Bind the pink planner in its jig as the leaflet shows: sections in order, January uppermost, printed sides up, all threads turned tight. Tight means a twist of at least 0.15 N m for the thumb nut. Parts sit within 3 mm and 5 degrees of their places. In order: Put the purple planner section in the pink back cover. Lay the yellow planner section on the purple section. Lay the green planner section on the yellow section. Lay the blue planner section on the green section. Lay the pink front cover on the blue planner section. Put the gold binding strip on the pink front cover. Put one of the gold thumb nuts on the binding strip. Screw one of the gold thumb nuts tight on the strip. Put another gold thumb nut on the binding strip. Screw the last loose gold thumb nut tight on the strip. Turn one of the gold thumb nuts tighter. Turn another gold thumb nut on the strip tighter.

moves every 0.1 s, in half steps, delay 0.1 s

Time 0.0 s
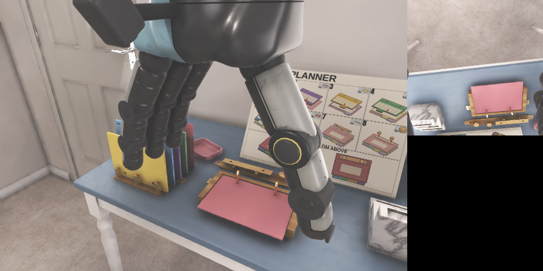C527 R504534300500600500422500563152t500408676i530590678m500590678r470590678e420392268

hold
B505500500
B516500500
B527500500
B528500500
B517500500
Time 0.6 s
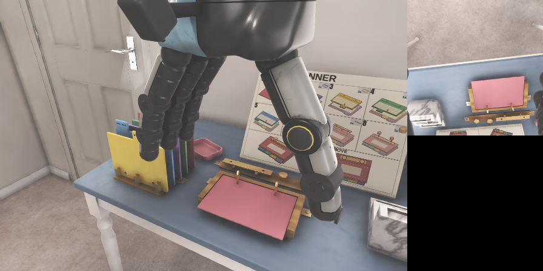C527 R509534306500600500422500563152t500408676i530590678m500590678r470590678e424392273

hold
hold
hold
hold
hold
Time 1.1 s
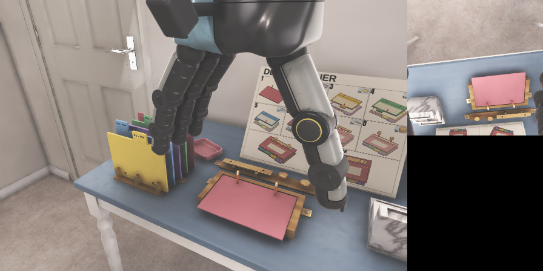C527 R511534308500600500422500563152t500408676i530590678m500590678r470590678e426392276

hold
hold
hold
Ri500504498r500504498
Ri500515493r500515493
Ri500522489r500522489
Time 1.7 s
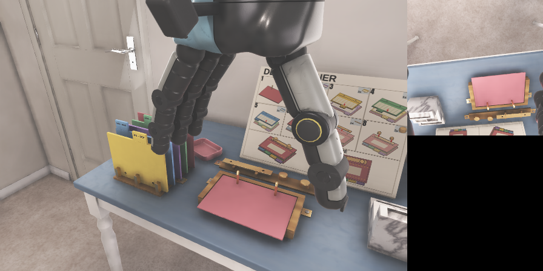C527 R510534308500600500422500563152t500408676i530592677m500590678r470592677e426392276

Ri500523487r500523487
Ri500518488r500518488
Ri500511491r500511491
Ri500508493r500508493
Ri500506495r500506495
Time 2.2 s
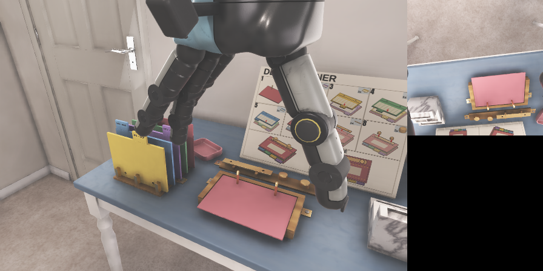C527 R510534308500600500422500563152t500407676i530619662m500590678r470619662e426392276

Rt500501500m500499500
R492500511t500505500m500496500
R481500525500498500500t500508500m500492500
R462502550500496500500t500510500m500490500
R446504572500494500500t500511500m500490500
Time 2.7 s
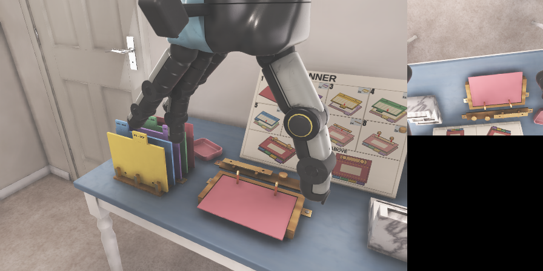C527 R509534310500600500422500562151t500412676i530625657m500586679r470625657e426392277

R435504588500494500500t500509499m500490499
R430504593500494500500t500508499m500490499
R430504595500494500500t500506499m500490499
R430504595500492500500t500506500m500490500
R430504595502492500500t500507500m500489500
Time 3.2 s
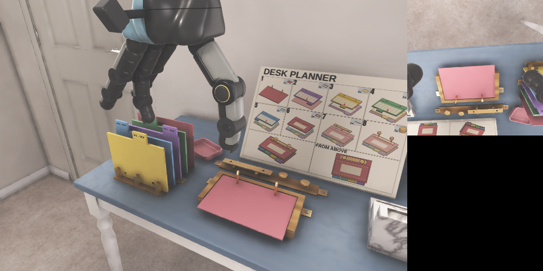C527 R492535334500600499419501558119t500426676i530625657m500568678r470625657e420389286

R428506595502492502500t500508500m500489500
R428504595502494502500t500509500m500494500
R428506595500494500500t500509500m500496500
R430504595500492500500t500509500
R430504595502492500500t500498500m500496500
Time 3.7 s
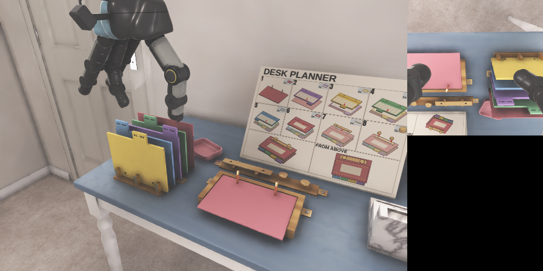C527 R475536356500600499416500554099t500435676i530625657m500557678r470625657e417387297

R432504593502494502500t500505501i500498502m500484500r500498502
R435504588502494502500t500499500i500500499m500499500r500500499
R449504570502494500500t500504500
R465502547t500505499m500507500
R482502521t500504499i500505496m500504500r500505496
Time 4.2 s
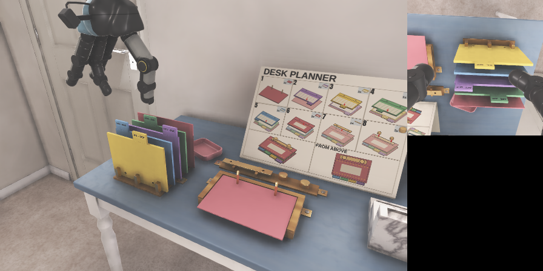C527 R458538380500600500412500548091t500439676i530621660m500553678r470621660e416388307

R493500507t500503500i500505496r500505496
Rt500501500
hold
Rt500501500m500499500
R504504503500504500500t500504500m500495500
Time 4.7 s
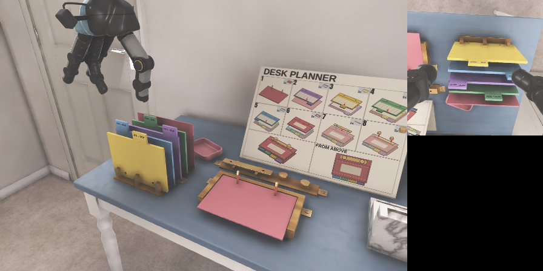C527 R457538382500600500412500548089t500442676i530625657m500555678r470625657e416389308

R507506505500514500500t500508500m500492500
R514512513500528502500t500511500m500489500
R519518518502542502500t500512500m500488500
R524524523502552500500t500512500m500488500
R524526525502556500500t500512500m500488500
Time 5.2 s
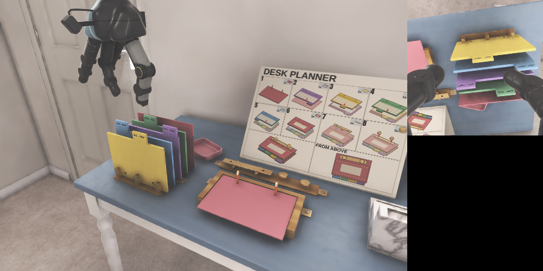C527 R460541385499600501426499567067t500453676i530625657m500543678r470625657e418390312

R526526527502556500500t500512500m500488500
R528526527502558498500t500512500m500488500
R526526525502558500500t500512500m500489500
R524526525502558500500t500507500m500495500e515518531
R526526525502558500500t500505500m500496500
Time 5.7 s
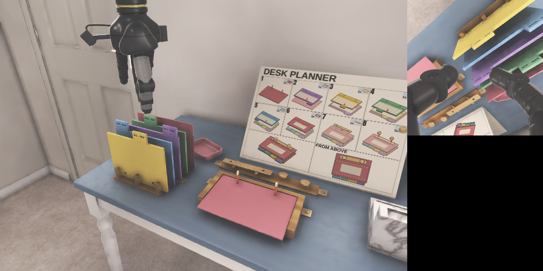C527 R467547391499600502469498595034t500469676i530625657m500526678r470625657e422395321

R528526525502558498500i500499500m500497499r500499500
R526526527502556498500t500507498i500497503m500489497r500497503
R524526527502556498500t500502500i500500499m500499500r500500499
R524526525504556501500t500504499i500499501m500495499r500499501
R524526525504554501500t500499501i500500499m500505502r500500499
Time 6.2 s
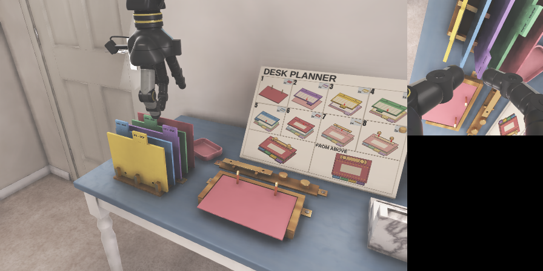C527 R473554397501600503515497599021t500475675i530624657m500519676r470624657e425401331

R519526518502542500500
R514526513500530498500i500503497m500504501r500503497
R507520507500518498500i500503497r500503497
R502514502i500503497r500503497
R500508500i500503497r500503497
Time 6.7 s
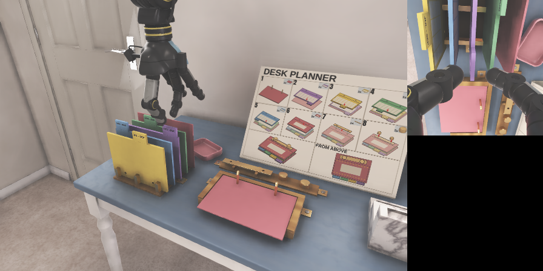C527 R477561402502600504549495587026t500474676i530619662m500523678r470619662e426405339

Ri500503497r500503497
Ri500503497r500503497
hold
R500500500t500501500i500508493m500499500r500508493
R502514498500498500500t500505500i500509492m500496500r500509492
R503534496502496500500m500495500
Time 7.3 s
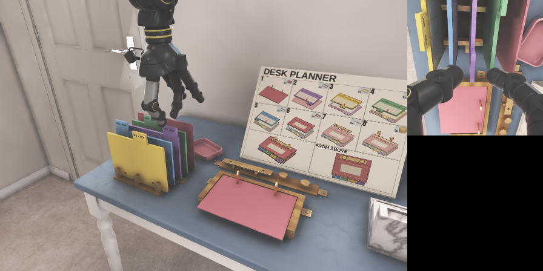C527 R477561402503600504548495587026t500474676i530615665m500524678r470615665e427406339

R503540496t500505500m500495500
R501534496t500505500m500495500
R500518500t500505500m500495500
Rt500505500m500495500
R500500500t500505500m500495500
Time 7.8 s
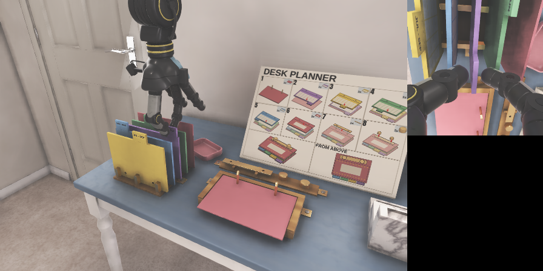C527 R478569401502600505547494588013t500481676i530620661m500517678r470620661e430410341

Rt500505500m500495500
Rt500505500m500495500
Rt500502500m500498500
Rt500507497i500504497m500488495r500504497
Rt500516492i500500499m500474486r500500499
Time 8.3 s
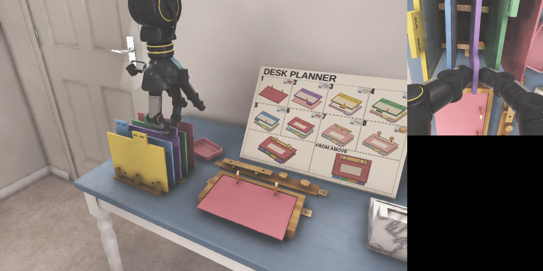C527 R478569401502600505547494588003t500486676i530620661m500512679r470620661e430410341

Rt500524487i500496503m500463477r500496503
Ri500492506r500492506e510502492
Rt500524487i500492506r500492506e522504480
Rt500523488i500492506r500492506e529506473
Ri500492505r500492505e530506471
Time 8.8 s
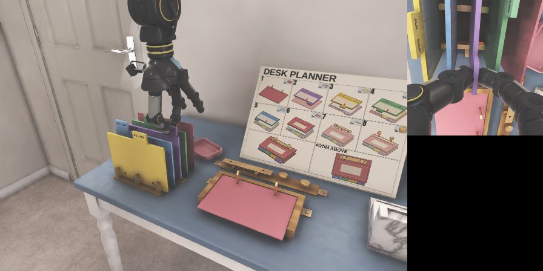C527 R478569401502600505547494588000t500488675i530613666m500510677r470613666e432410340

Ri500492505r500492505e532508469
Ri500492505r500492505e532510469
Ri500492505r500492505e532510467
Ri500492504r500492504e532512467
Re532512467
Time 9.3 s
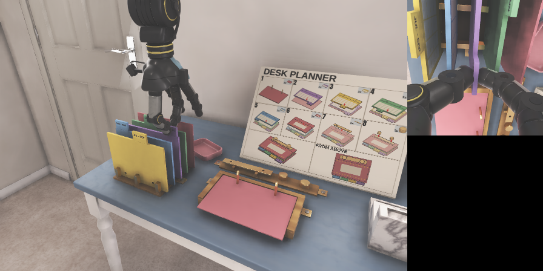C527 R478569401502600505547494588000t500488675i530602673m500510677r470602673e440412332

Re534514468
Ri500496501r500496501e535516466
Re535518466
Re535520466
Re537522464
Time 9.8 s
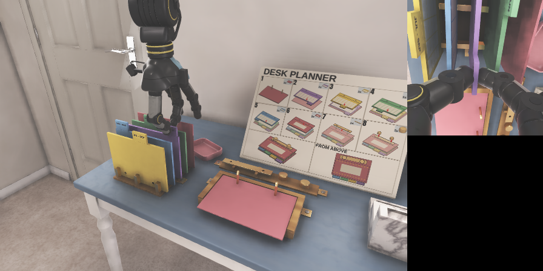C527 R478569401502600505547494588000t500488675i530594676m500510677r470594676e448416324

Re537524464
R500500498e537528464
Re537530462
Re539534462
R502498500e539536462
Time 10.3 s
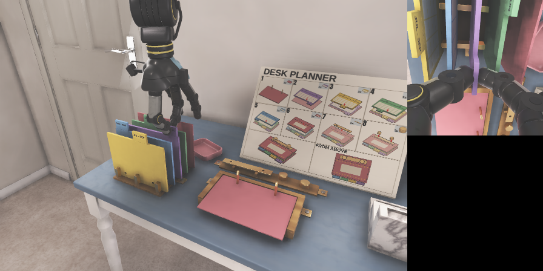C527 R478569401502600505547494588000t500488675i530594676m500510677r470594676e457422314

R502492500e528526469
R500484500e512508480
R498466500e495488485
R500448500e485476483
R513440494e484474475
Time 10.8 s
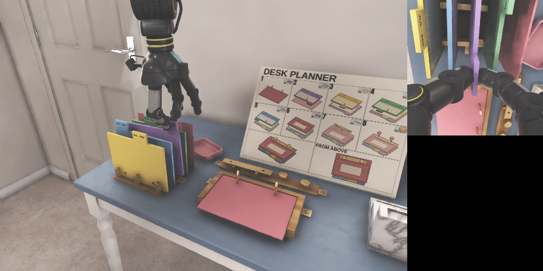C527 R478564401502600505546494588000t500488675i530594676m500510677r470594676e462425308

R530444483e492482466
R556458472e504494458
R581470456e513506452
R597480448e519516449
R603482446e521520451
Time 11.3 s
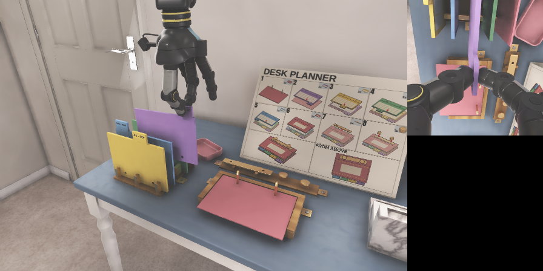C527 R491553394502600505546495588000t500488675i530594676m500510677r470594676e461422298

R605482446e520522455
R605482446e520524459
R598486443502502498500e514520454
R588488441507502495500e513518441
R567496433514500490500e505514416
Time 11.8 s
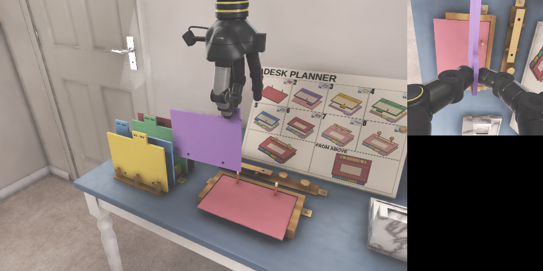C527 R517549380502600506547493588000t500488675i530594676m500510677r470594676e466427286

R546502425523500486500e491502393
R529508420530502483500
R519510420534502482500
R514514421536500482500
R515514419538500482500
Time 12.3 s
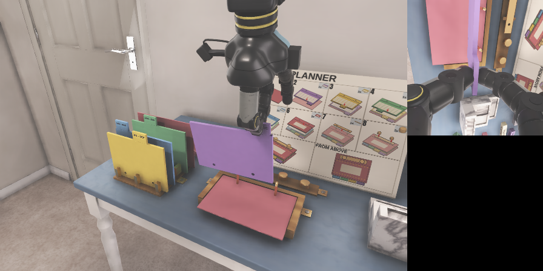C527 R526550363514596525546471584000t500488675i530594676m500510677r470594676e463427261

R514516423538500480500
R512520435538502480500e473540381
R507526452540502483500e484552398
R503534470539500485500e494556420
R501536486540500483500e502554443
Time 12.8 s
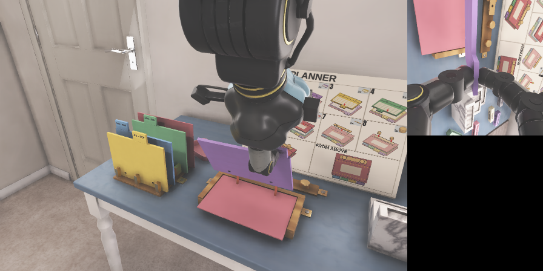C527 R530555346530577556538436567000t500488675i530594676m500510677r470594676e455434232

R497538493540502483500e509560453
R497538491539502485500e511574451
R499540492539502485500e516594446
R499542494540502483500e519600453
R499540492540502483500e523592472
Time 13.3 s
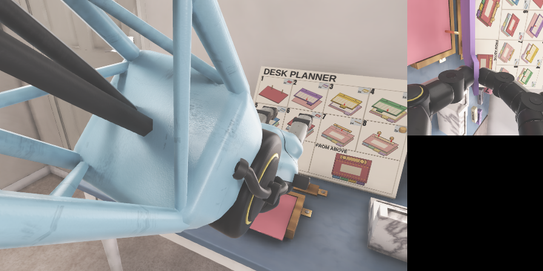C527 R530564344540549577527413541000t500488675i530594676m500510677r470594676e457450219

R499540494540500483500e527586487
R501540496539500485500e532584502
R499542496539502485500e536588513
R501542496537502484500e539590521
R501542496535502484500e535598521
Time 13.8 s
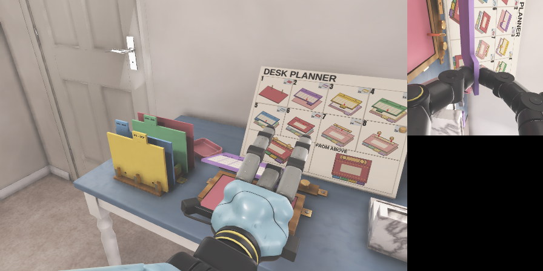C527 R530574343546515588514401510000t500488675i530594676m500510677r470594676e464472217

R501540496533502486500
R498540498526502491500
R500536498515500495500
R500530500507500497500
R500522500
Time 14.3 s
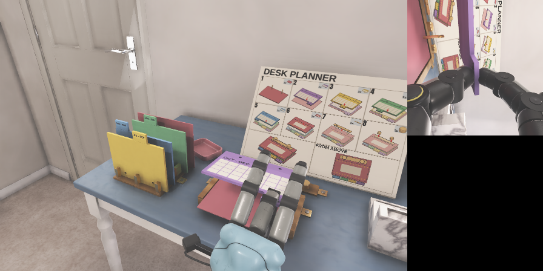C527 R531583342547493588505401489000t500488675i530594676m500510677r470594676e469495219

R500512500502502500500
R502504500
hold
hold
R498502500
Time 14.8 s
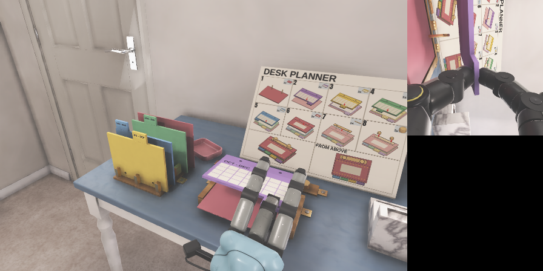C527 R531586342547491588504401488000t500488675i530594676m500510677r470594676e470498219

R496506499498498498500
R494510501496498497500
R496512501
R496510501498500500500
R498508500
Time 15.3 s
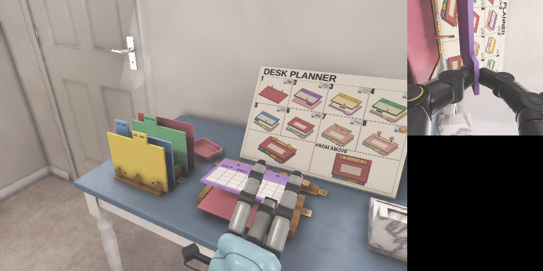C527 R530588342547493588503401490000t500488675i530594676m500510677r470594676e470499220

hold
hold
hold
R500504498
R500508498
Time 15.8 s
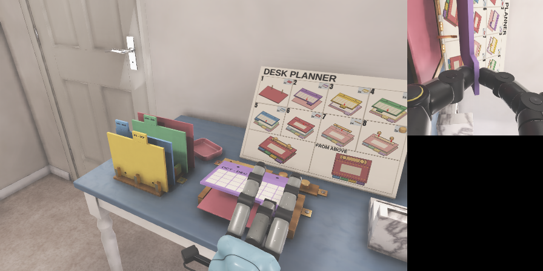C527 R530589342547493588503400491000t500488675i530594676m500510677r470594676e470499220

R500508500502500500500
R500506502
R500504502t500522489m500463478
R502502502
R502500500
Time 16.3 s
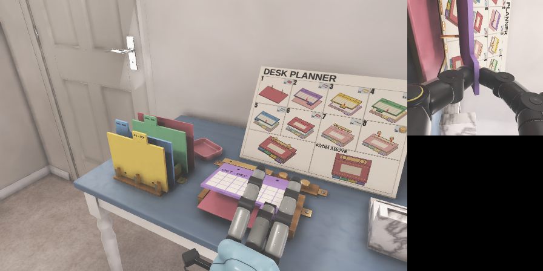C527 R530591342547493588503401490000t500488675i530594676m500510678r470594676e471501220

R500500498500500502500
R499500496498500502500e497494493
R496498497e496496491
R496498501
R497500504500500502500
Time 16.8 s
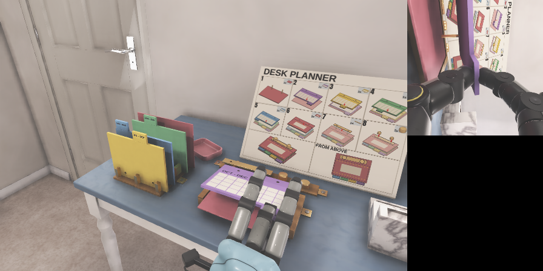C527 R530591341547494588504400491000t500488675i530594676m500511678r470594676e470500220

R501500504498500502500
R504498503
R502500502498500502500
R500500500
hold
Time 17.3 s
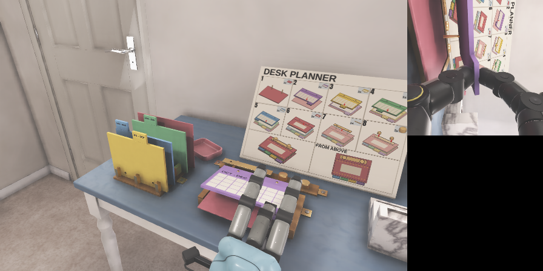C527 R530591342547496588505400493000t500488675i530594676m500511678r470594676e471499220

hold
R502496500485500505500t500511495m500480490
R502496502472500511500t500499500m500499500
R501494504465498514500m500501500
R501502506465498516500
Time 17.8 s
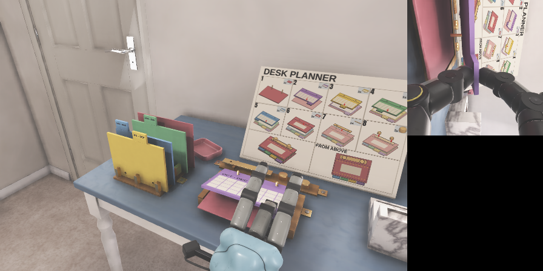C527 R530591342547510588510401506001t500487675i530594676m500512678r470594676e471491222

R504504509465498516500t500500499e506406544
R504506511465500516500t500499500i500502499m500501500r500502499e505412550
R504510511463500516500t500495500i500504498m500505500r500504498e506416558
R503514509463500516500t500490500i500514493m500510499r500514493
R501518508463498516500t500487500i500522488m500511499r500522487
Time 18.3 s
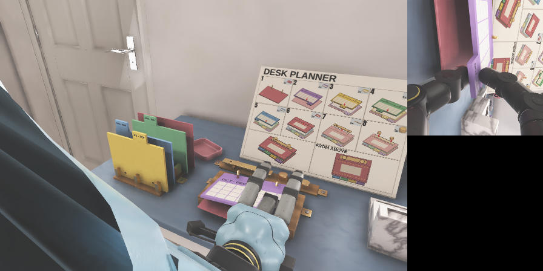C527 R531594344542542580523409536009t500483675i530596675m500515678r470596675e473468233

R503520509465498516500t500488500i500520488m500506500r500520488
R504520509465500514500t500491500i500515490r500513491
R503520509465500514500t500494500i500509492r500509493
R499520504476500510500t500499500i500507494r500507494
R500518500487500504500t500502500
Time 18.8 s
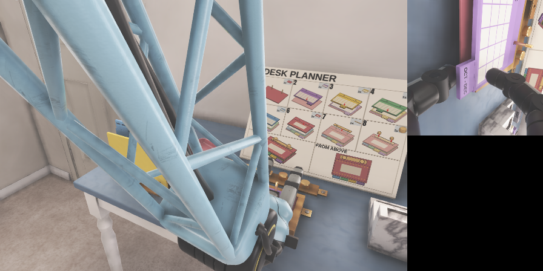C527 R531599345534568564533427560031t500469675i530621660m500523678r470620661e475453251

R499514494496500501500t500504500i500505496
R497504493t500505501r500502499
R492500486t500504501
R489494482i500501499
R487478479t500503500
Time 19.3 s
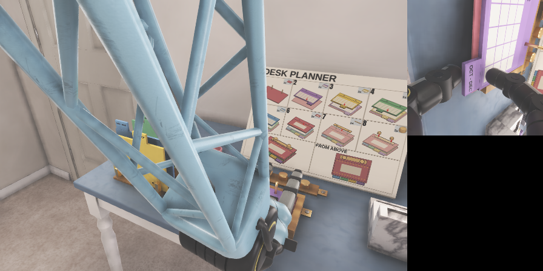C527 R531602343533571562534429562027t500473676i530625657m500523678r470625656e475452254

R484458479t500501500
R476438486496500501500
R467424500493500503500
R453422526491500506500
R437428543486498508500
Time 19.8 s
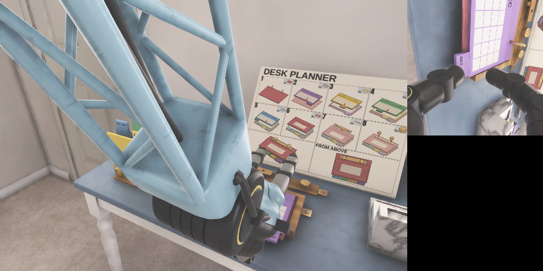C527 R524588340533573560535431564024t500475676i530625657m500523678r470625657e468439252

R428434558484498509500
R427436564482500511500
R425438564482500511500
R426438562482500509500
R426438562482500509500
